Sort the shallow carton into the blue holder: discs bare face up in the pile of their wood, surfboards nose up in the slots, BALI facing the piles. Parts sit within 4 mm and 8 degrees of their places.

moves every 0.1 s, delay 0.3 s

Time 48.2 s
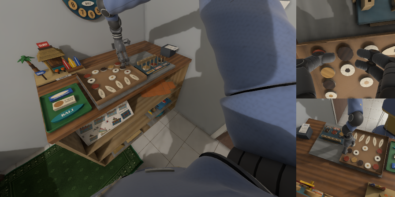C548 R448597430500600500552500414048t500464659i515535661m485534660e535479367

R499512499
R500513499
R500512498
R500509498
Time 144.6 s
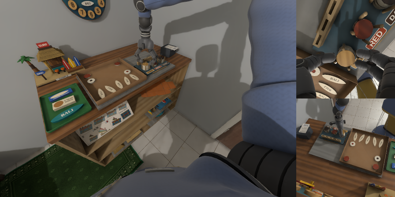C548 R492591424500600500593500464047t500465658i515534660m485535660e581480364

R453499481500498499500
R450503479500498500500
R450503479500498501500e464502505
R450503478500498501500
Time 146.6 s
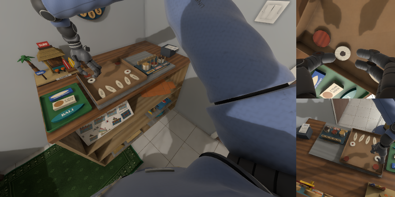C548 R400596388501600500597499476047t500465658i515534660m485535660e504485361

hold
hold
hold
hold
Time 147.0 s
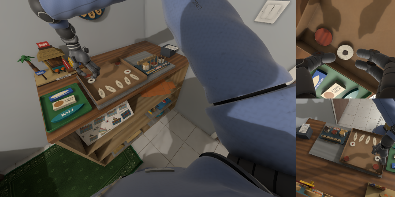C548 R399596388500600500597500476047t500465658i515534660m485535660e504485362

R500499500
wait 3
R500503499
R500507499
R500512500
R500514501
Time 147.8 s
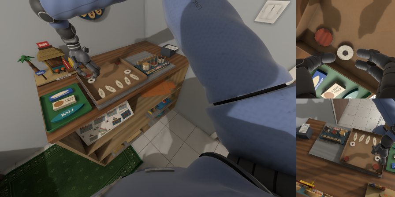C548 R399596388500600500597500476047t500465658i515534660m485535660e504486362

R500512501
R500509500
R500505499
hold
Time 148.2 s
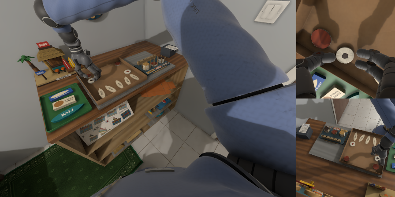C548 R400602389500600500597500476047t500465658i515534660m485535660e504489363

hold
hold
Rt500504500i500495500m500495500
hold
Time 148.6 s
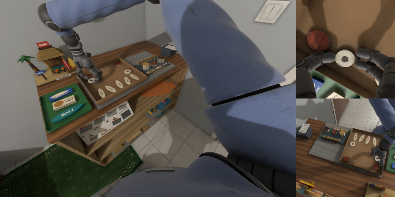C548 R400604389500600500597500476047t500465658i515534660m485535660e504490364

Ri500495500m500495500
Rt500502500i500499500m500499500
Rt500504499i500499499m500498499
Rt500506498i500497498m500496498
R500495499t500506498m500495498
R500488499501499500500t500506498i500497499m500494498e499493496
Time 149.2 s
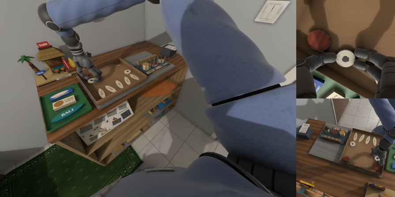C548 R400604389500600500597500476040t500468659i515529660m485532661e504490364

R501482504505496500500m500493498e498484491
R503478511512492498500e495476485
R504480518518488497500
R505487521521485497500
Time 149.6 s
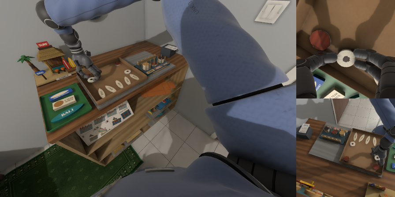C548 R400600390500600503598500479038t500469659i515527659m485533661e504486362

R507494523522484499500
R508497524523484500500
R508496524524484502500
R508496523524484503500
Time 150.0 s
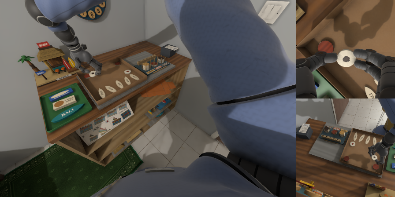C548 R403595400500595531600500499038t500469659i515527659m485533661e504475356

R509496523523484505500
R509497523523484506500
R509498524522484507500
R509498524522484509500
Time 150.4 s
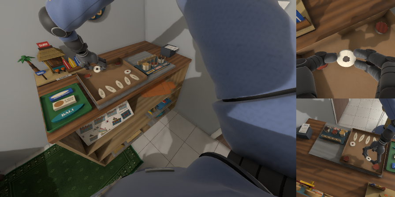C548 R406593412486579559597500523038t500469659i515527659m485533661e512469355

R510498524521484510500e551524529
R511498522519484511500e561535535
R511500522517486511500e563541534
R508500518514488510500e557542529
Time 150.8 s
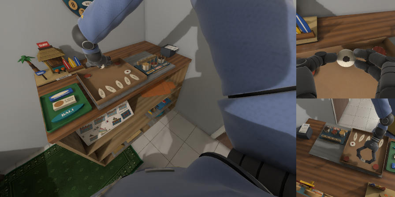C548 R409592423462555574589500546038t500469659i515527659m485533661e527472361

R507501516512490509500e550542524
R505501515511491509500e539538519
R501507514508493507500e527539517
R497512513505495504500e517541516
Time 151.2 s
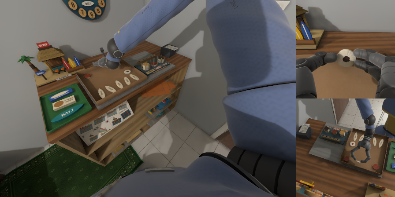C548 R412592431443533575580500560038t500469659i515527659m485533661e549488372

R495514509e507533512
R497511504e499518506
R498505500t500506498m500492497
R499501499501500501500
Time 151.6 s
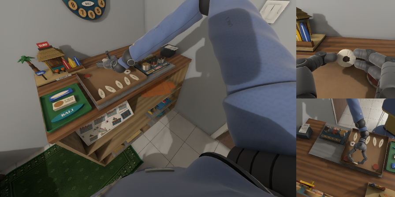C548 R411596436436524573575500566038t500469659i515527659m485533661e557502378

hold
hold
hold
hold
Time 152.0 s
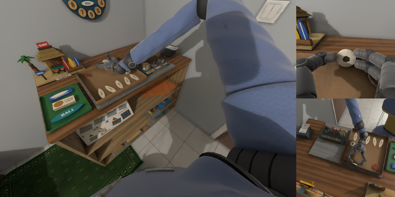C548 R411597437436522573575500566038t500469659i515527659m485533661e556503378

hold
R498498498
hold
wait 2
Rt500503498m500495498
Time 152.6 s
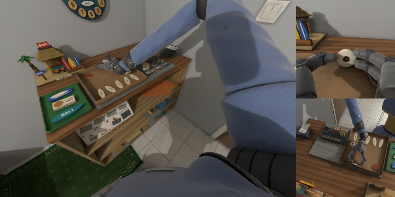C548 R410597437436522573575500566038t500469659i515527659m485533661e556503378

Rt500501500i500499500m500499500
Rt500499500i500501500m500501500
Rt500497500i500503500m500503501
Rt500495500i500505500m500505503
Ri500506501m500502500
Ri500505501
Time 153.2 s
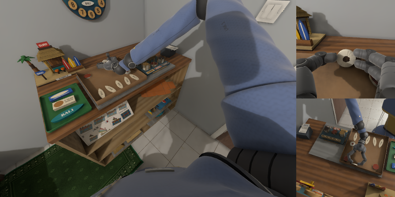C548 R410597437436522573575500566039t500468659i515528659m485533661e556503378

Rm500499498
Rm500499499
hold
hold
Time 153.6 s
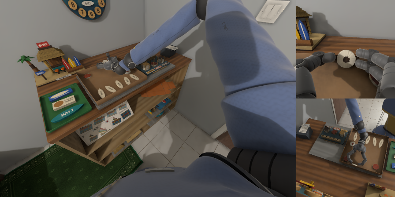C548 R410597437436522573575500566047t500464659i515533660m485535661e556503378

R499492501
R497485504
R491482510
R484484515
R477491516
R474497512
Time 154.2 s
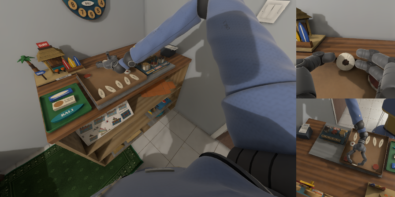C548 R410593438436522573575500566047t500464659i515534660m485535661e556502378

R475500498
R482500484500500500500
R495500479498500499500
R506500482497500497500
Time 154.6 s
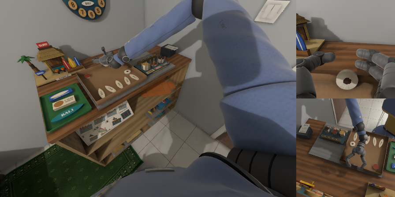C548 R400591444436522573575500566047t500464659i515534660m485535661e548503378

R510498486493500493500e509488496
R509499487489500490500
R508498489486500488500
R508500491485500487500
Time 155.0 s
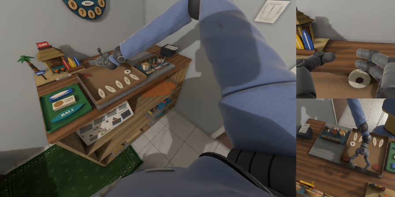C548 R399592437436527572575500566047t500464659i515534660m485535661e549501378

R508499495485501486500
R506498497485502486500
R505499499485502486500
R504499500485502487500e479485492
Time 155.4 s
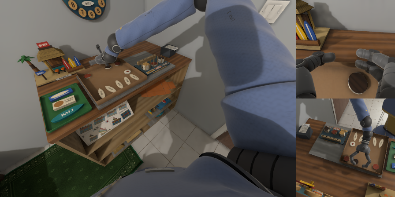C548 R403592433443551564575501566047t500464659i515534660m485535661e550493374

R505500501485502487500
R504499501485502487500
R505499501485502487500
R504500500485501487500
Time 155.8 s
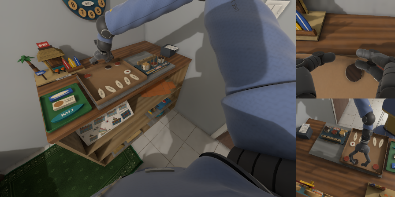C548 R406593433456573552577501564047t500464659i515534660m485535661e542486371

R505500501485501487500
R505501501486502487500
R505501500485502487500
R505501500485502488500
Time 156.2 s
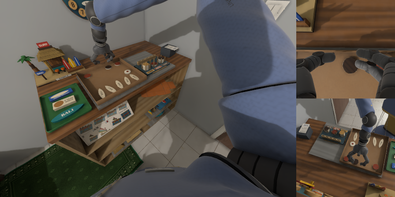C548 R409594433472590534578501563047t500464659i515534660m485535661e531485369

R506501500486501488500
R505502500487501489500
R503501499490501491500
R501500499494501494500
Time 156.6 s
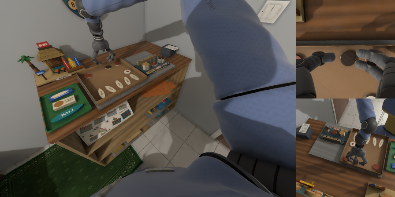C548 R413595433489598513580501560047t500464659i515534660m485535661e514486366

hold
R501499499
hold
hold
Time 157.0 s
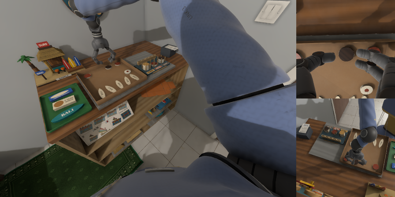C548 R415596433499600500581500559047t500464659i515534660m485535661e502489363

hold
hold
R500503499
R501508498
R502513498
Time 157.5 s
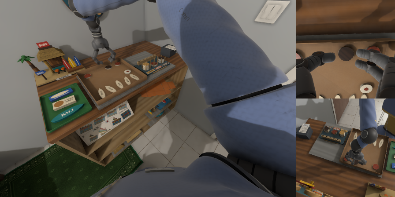C548 R415596433500600500581500559047t500464659i515534660m485535661e502489363

R501515499
R500515498
R500511498
R500504499
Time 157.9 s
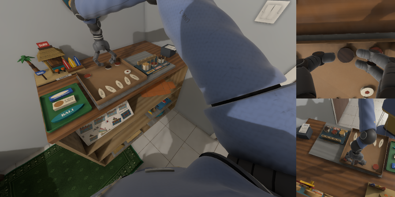C548 R415601433500600500581500559047t500464659i515534660m485535661e503491364

hold
R499499499
hold
Rt500503499i500496500m500496499
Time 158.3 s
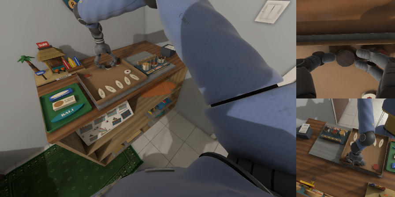C548 R415604433500600500581500559047t500464659i515534660m485535661e503493365

Rt500504499i500495500m500495499
hold
Ri500501500m500499500
Rt500503500i500499500m500499500
Rt500505499i500498499m500497499
R500497499t500506498i500496499m500495498
